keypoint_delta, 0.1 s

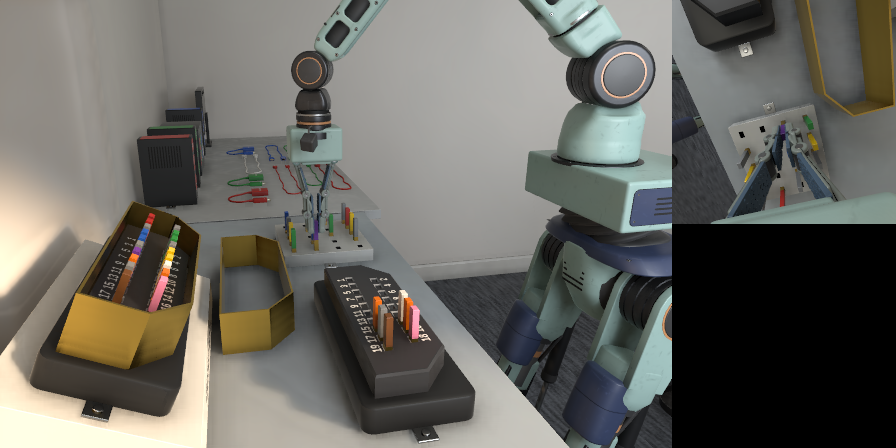R -42 313 967, 0 100 0, -98 -1 -20, 7. Base. Camera 394, 0 31 95, 100 1 0

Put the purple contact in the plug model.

R500465497495499498508499500 B500500500
